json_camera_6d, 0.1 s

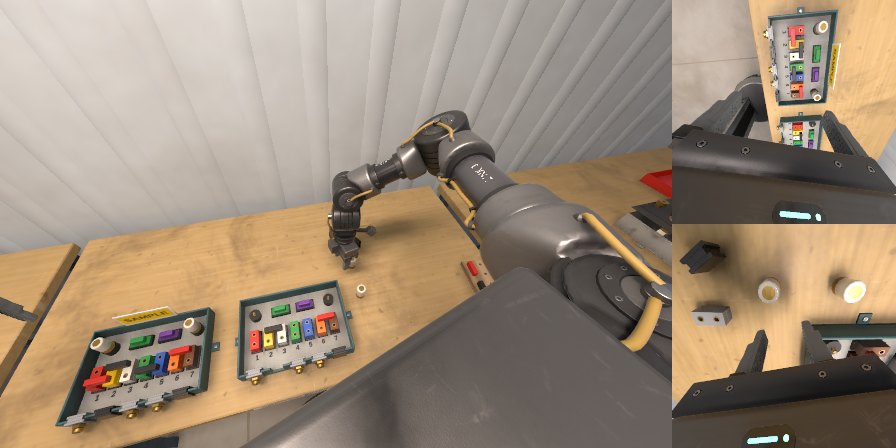R 19 119 788, -3 67 74, 43 68 -59, 48. L -506 194 340, 0 66 75, 7 -75 66, 110. Base. Head -28 49. Camera 756, 0 -66 -75
{"right": {"position": [0.019, 0.119, 0.788], "rotation": [0.902, -0.302, 0.308, 0.431, 0.682, -0.592], "gripper": 0.048}, "left": {"position": [-0.506, 0.194, 0.340], "rotation": [-0.997, -0.055, 0.049, 0.074, -0.750, 0.657], "gripper": 0.110}, "base": [0.000, 0.000, 0.000], "head": [-0.497, 0.851]}

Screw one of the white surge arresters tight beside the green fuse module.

{"right": {"position": [0.052, 0.106, 0.811], "rotation": [0.888, -0.344, 0.307, 0.461, 0.668, -0.585], "gripper": 0.048}, "left": {"position": [-0.507, 0.194, 0.341], "rotation": [-0.997, -0.055, 0.048, 0.074, -0.750, 0.657], "gripper": 0.110}, "base": [0.000, 0.000, 0.000], "head": [-0.497, 0.851]}
